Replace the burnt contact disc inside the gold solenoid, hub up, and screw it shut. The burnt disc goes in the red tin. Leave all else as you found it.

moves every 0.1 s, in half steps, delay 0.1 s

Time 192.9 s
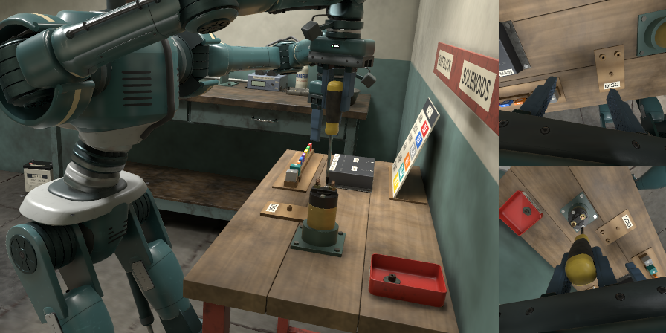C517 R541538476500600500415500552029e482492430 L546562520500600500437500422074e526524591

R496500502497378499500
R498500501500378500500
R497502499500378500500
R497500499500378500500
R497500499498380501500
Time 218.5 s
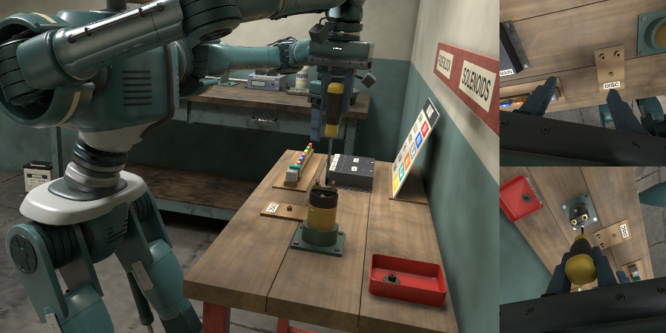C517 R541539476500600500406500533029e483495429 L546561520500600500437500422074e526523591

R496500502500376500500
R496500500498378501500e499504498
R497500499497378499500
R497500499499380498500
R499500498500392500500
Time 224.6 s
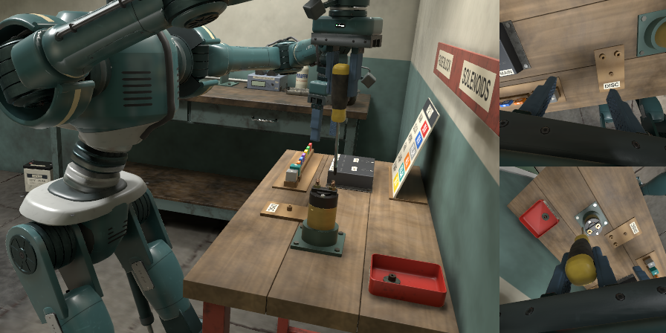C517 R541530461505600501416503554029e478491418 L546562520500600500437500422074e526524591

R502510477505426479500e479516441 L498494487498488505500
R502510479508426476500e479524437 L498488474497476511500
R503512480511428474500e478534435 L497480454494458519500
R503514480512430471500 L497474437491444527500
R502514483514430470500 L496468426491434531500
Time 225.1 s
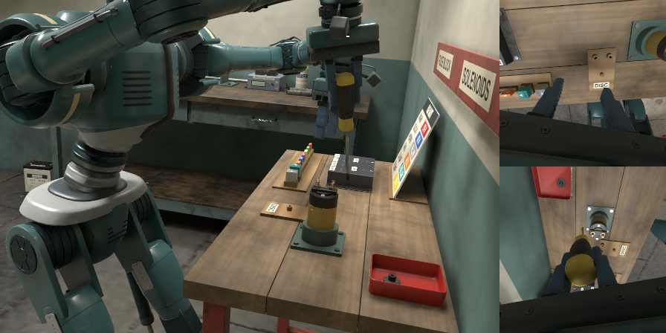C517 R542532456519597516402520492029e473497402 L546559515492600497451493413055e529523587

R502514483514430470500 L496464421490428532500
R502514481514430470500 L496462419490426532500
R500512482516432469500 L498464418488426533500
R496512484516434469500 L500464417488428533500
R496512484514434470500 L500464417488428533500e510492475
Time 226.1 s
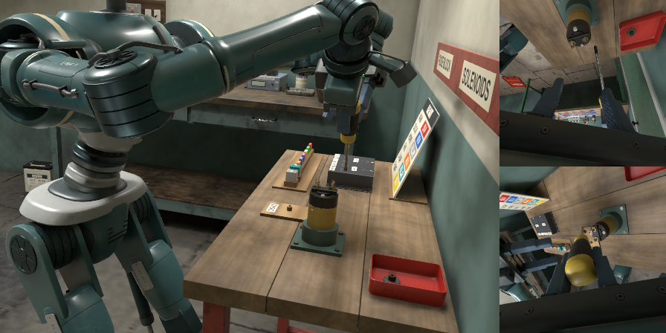C517 R541539448518576562476565428029e466522386 L545540473471580447576485436055e537521569

L505474444492448524500
L504482460493462517500
L502488474497476511500
L502494486498486505500
hold
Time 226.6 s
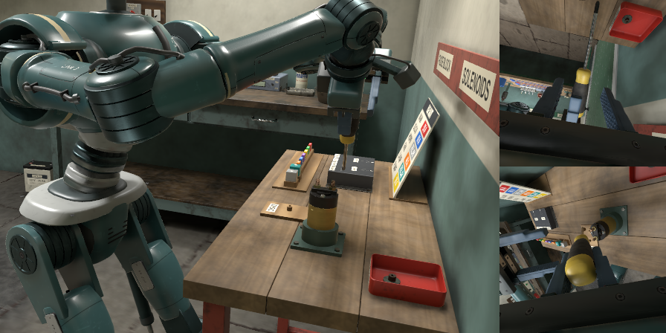C517 R541539448516575564482566427029e466523386 L546534460481571432596500473055e538519566

L500500500
hold
hold
L497508495
L495516487
L491528473
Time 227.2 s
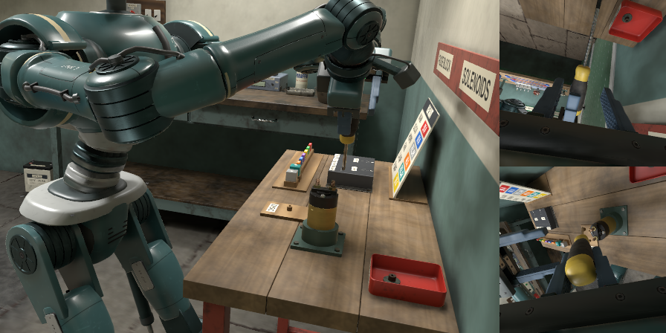C517 R541539448516575564482566427029e466523386 L546534459482571431597500475055e538519566

L489534465
L489536465499502498500
L492532471
L494524479
L495514487
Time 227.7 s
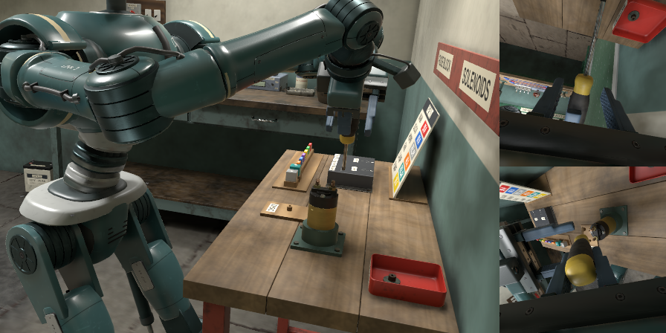C517 R541539448516575564482566427029e466523386 L544542451482571432597500474055e540522560

L496508493
hold
hold
L500500500500500500460
L500500500500500500460
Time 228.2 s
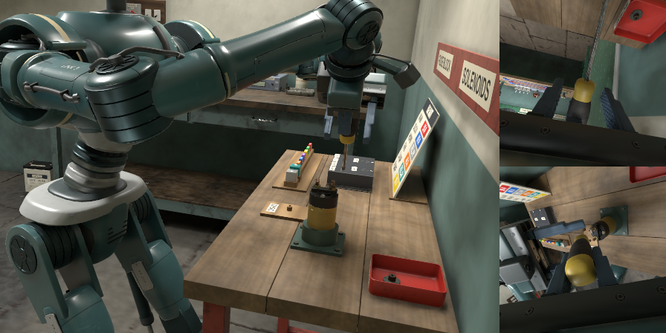C517 R541539448516575564482566427029e466523386 L543544449482571431597500474055e540523559

L500500500500500500460
L501500502500500500460
L501500502500500500464
L500500500
hold
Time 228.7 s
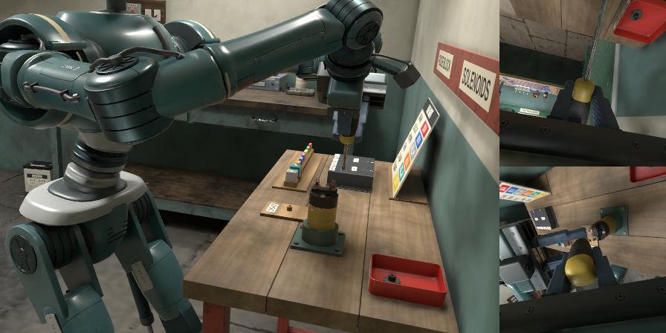C517 R541539448516575564482566427029e466523386 L543544449482570431597500475027e540523559

hold
R500500500500500500526
hold
hold
hold
R500500500
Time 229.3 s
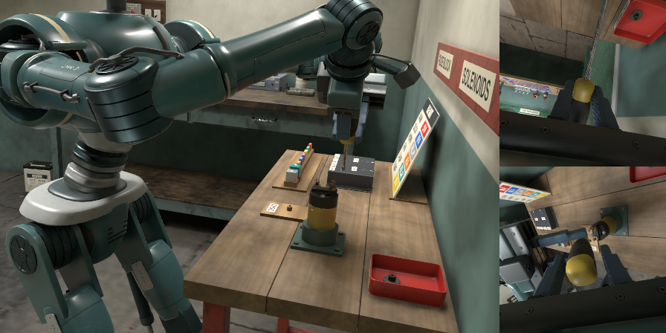C517 R541539448516575564482566427055e466523386 L543544449482571431597500474027e540523559

hold
R499492494
R495478482
R491458464
R485438445
R475430425
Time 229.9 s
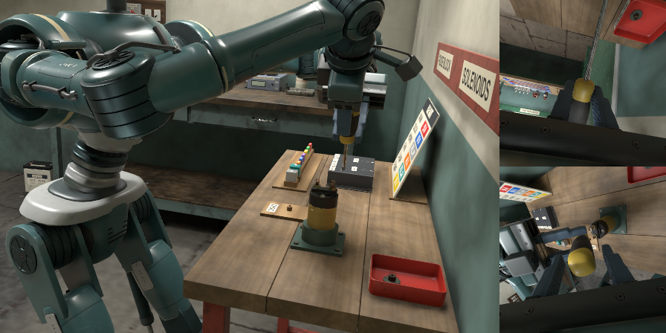C517 R540534444516575564482566427055e465521385 L543544449482571431597500474027e540523559

R462440409
R453460400
R448476394e442490462
R447486401 L503502510502504499500
R455492417 L510508529505512493500
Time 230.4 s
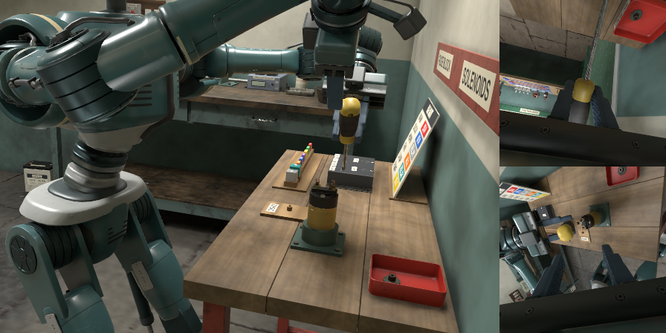C517 R530521421517575564482566427055e455515378 L543544449482570431597500474027e540523559

R465494437 L522516556511526486500
R478496457 L531526583516542478500e493494526
R487498475 L540532603520552474500
R495500489500500500500 L546536616523556470500
L550536623524560468500
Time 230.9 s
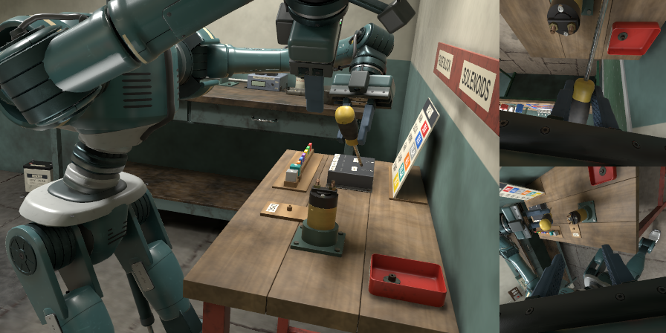C517 R522520405516575564482566427055e448516374 L549549465476580445585490449027e539523565

L551538625526562467500
R501500502 L552538624526562468500
L554536623526560467500
L553536621526560467500e485492537
L553540621526560467500e479494547
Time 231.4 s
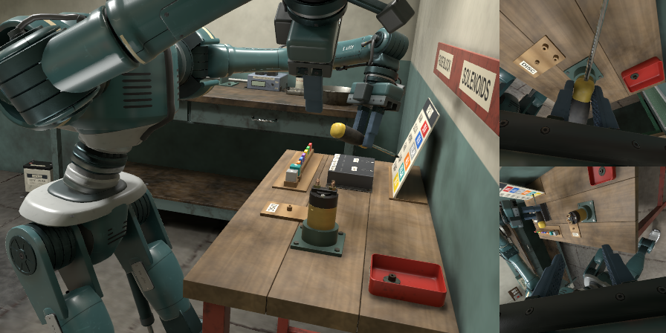C517 R522520405516575564482566427055e448516374 L563559497481595476543487411027e536523573

L549556609523554470500
L541580589519544477500
L528602560512530485500
L514616531507516492500
L503612510
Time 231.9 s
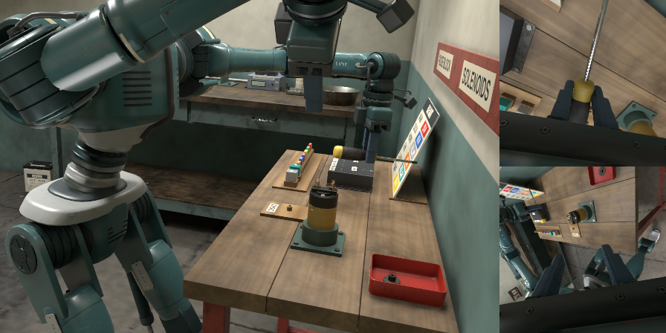C517 R522520405516575564482566427055e448515374 L574577522499600499500499400027e531526584

L500596500499502498500
L500574500
L500550500
L500528500
hold
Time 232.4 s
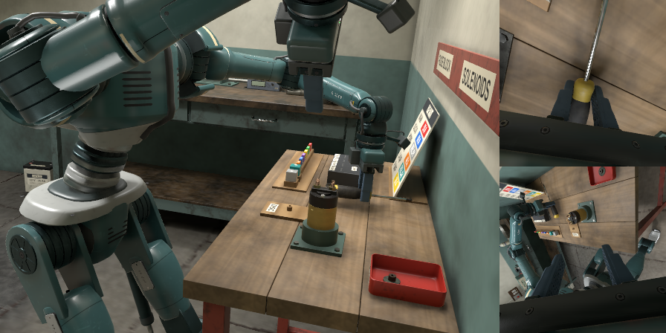C517 R522520405516575564482566427055e448515374 L575600523500600499497499400027e530533583

hold
L499498498
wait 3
L500502500
L500506500
L500510500
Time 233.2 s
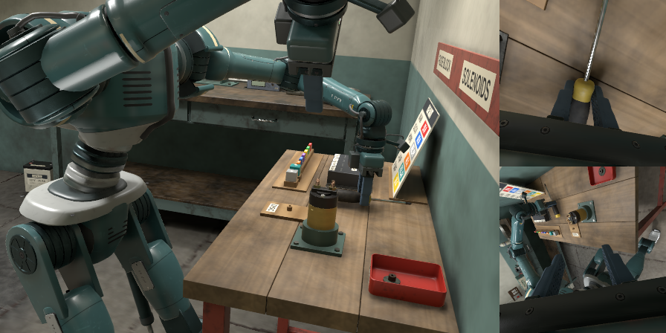C517 R522520405516575564482566427055e448515374 L575601523500600499498499400027e530534583

L500510500
L500508500
L498508501
L498508501
L500508500
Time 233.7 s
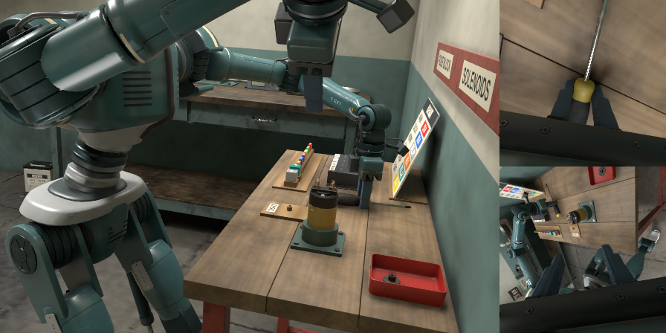C517 R522520405516575564482566427055e448515374 L575604523500600499498499400027e531535583

L500500500
hold
hold
hold
hold
hold
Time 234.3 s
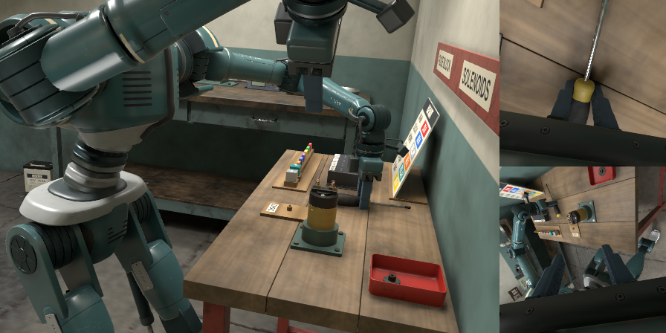C517 R522520405516575564482566427055e448515374 L574604523500600499498499400027e531535583

L500500500500500500521
hold
hold
hold
L500494500
